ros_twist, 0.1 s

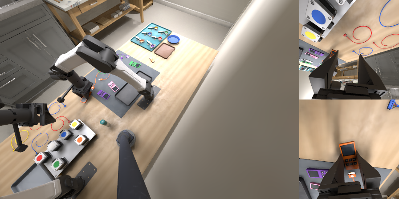R 408 -29 814, -1 5 -100, 94 35 1, 39. L 367 166 911, 22 -34 -91, 82 57 -2, 60. Camera -124 -49 1423, 25 -34 -91, -81 -59 0

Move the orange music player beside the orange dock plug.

right_twist: {linear: {x: -0.001, y: 0.000, z: -0.005}, angular: {x: 0.00, y: 0.00, z: 0.00}}
right_gripper: {position: 0.054}
left_twist: {linear: {x: 0.000, y: 0.000, z: 0.000}, angular: {x: 0.00, y: 0.00, z: 0.00}}
left_gripper: {position: 0.060}
